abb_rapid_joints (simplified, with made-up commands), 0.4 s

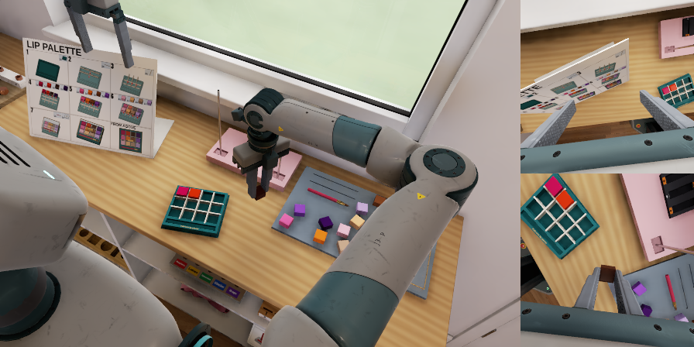R joints 96 20 -97 105 -86 84 24, 550 -25 113, 0 0 -100, 87 -49 0, 28. L joints 116 58 -97 86 -77 106 -151, 605 458 317, 0 0 -100, 0 -100 0, 128. Torso joints 655. Base. Camera 42 -243 813, 60 26 -76, 45 -89 6
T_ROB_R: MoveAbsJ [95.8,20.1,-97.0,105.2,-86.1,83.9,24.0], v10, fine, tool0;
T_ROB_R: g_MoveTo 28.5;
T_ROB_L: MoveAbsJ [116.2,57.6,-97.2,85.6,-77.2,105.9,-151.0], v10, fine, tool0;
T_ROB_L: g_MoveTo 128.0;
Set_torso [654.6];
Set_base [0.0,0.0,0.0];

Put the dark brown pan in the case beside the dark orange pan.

T_ROB_R: MoveAbsJ [94.5,11.8,-96.0,100.1,-86.7,84.1,7.4], v150, fine, tool0;
T_ROB_R: g_MoveTo 0.4;
T_ROB_L: MoveAbsJ [116.2,57.6,-97.2,85.6,-77.1,105.9,-151.0], v10, fine, tool0;
Set_base [0.1,0.0,0.0];
